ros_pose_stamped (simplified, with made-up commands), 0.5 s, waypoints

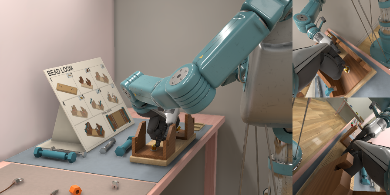R 385 -7 13, 1 5 -100, -1 100 5, 7, tips 17 31 103, 18 63 105, 6 43 73. L 393 102 50, 0 0 -100, 13 99 0, 0, tips 22 -44 81, 16 -54 126, 6 -44 74. Base. Camera -91 1437 471, 36 -92 -19, -93 -36 0
right_pose: {position: {x: 0.3846, y: -0.0070, z: 0.0128}, orientation: {x: -0.007, y: 1.000, z: 0.026, w: 0.004}}
right_gripper: {position: 0.0070}
right_thumb: {thumb_x: 0.0169, thumb_y: 0.0311, thumb_z: 0.1029}
right_index: {index_x: 0.0181, index_y: 0.0629, index_z: 0.1054}
right_middle: {middle_x: 0.0063, middle_y: 0.0432, middle_z: 0.0729}
left_pose: {position: {x: 0.3927, y: 0.1015, z: 0.0496}, orientation: {x: 0.063, y: 0.998, z: -0.001, w: 0.000}}
left_gripper: {position: 0.0000}
left_thumb: {thumb_x: 0.0215, thumb_y: -0.0440, thumb_z: 0.0806}
left_index: {index_x: 0.0162, index_y: -0.0536, index_z: 0.1262}
left_middle: {middle_x: 0.0060, middle_y: -0.0436, middle_z: 0.0743}
base: {forward: 0.0000, left: 0.0000, turn_left: 0.000}

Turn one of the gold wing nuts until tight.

right_pose: {position: {x: 0.3827, y: -0.0085, z: 0.0029}, orientation: {x: -0.008, y: 1.000, z: 0.024, w: 0.001}}
right_gripper: {position: 0.0114}
right_thumb: {thumb_x: 0.0171, thumb_y: 0.0286, thumb_z: 0.1059}
right_index: {index_x: 0.0171, index_y: 0.0658, index_z: 0.1075}
right_middle: {middle_x: 0.0063, middle_y: 0.0434, middle_z: 0.0728}
left_pose: {position: {x: 0.3810, y: 0.1196, z: 0.0488}, orientation: {x: 0.063, y: 0.998, z: -0.002, w: -0.001}}
left_thumb: {thumb_x: 0.0215, thumb_y: -0.0441, thumb_z: 0.0807}
left_index: {index_x: 0.0174, index_y: -0.0481, index_z: 0.1249}
left_middle: {middle_x: 0.0060, middle_y: -0.0436, middle_z: 0.0742}
